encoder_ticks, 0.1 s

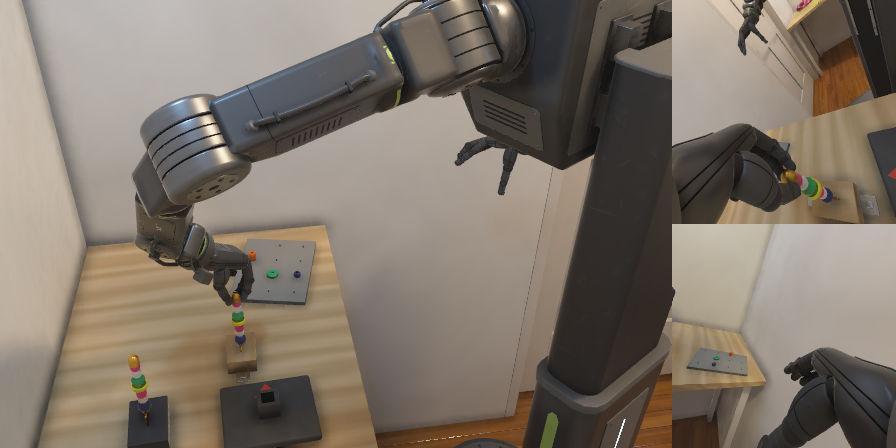R joints -46 14 4 131 61 -37 -32, 280 -142 206, 19 47 -86, 91 25 34, 81, tips 13 -10 103, 18 89 104, 3 90 105, -11 90 102, -24 88 86. L joints 52 77 -100 87 137 -42 -112, 339 380 143, 1 0 -100, -10 99 0, 10, tips 13 -28 104, 20 -52 106, 5 -50 105, -8 -35 49, -18 -34 45. Torso joints 903. Base. Camera -451 785 882, 65 -51 -57, -62 -78 -1
1524,2206,2092,3536,2737,1623,1686,81,13,-10,103,18,89,104,3,90,105,-11,90,102,-24,88,86,2640,2920,905,3043,3610,1572,773,10,13,-28,104,20,-52,106,5,-50,105,-8,-35,49,-18,-34,45,903,0,0,2048

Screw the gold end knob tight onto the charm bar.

1525,2206,2092,3536,2736,1621,1687,81,13,-10,103,18,89,104,3,90,105,-11,90,102,-24,88,86,2690,2810,913,2941,3437,1290,565,9,13,-30,104,19,-49,105,5,-50,105,-8,-35,51,-18,-34,46,903,0,0,2048
